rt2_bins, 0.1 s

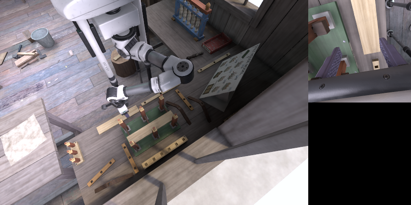R 446 -195 122, 0 1 -100, -100 0 0, 74. Base. Camera 867 -170 956, -40 18 -90, 52 85 -6

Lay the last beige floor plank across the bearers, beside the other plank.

0 124 124 120 128 128 128 84 128 128 128
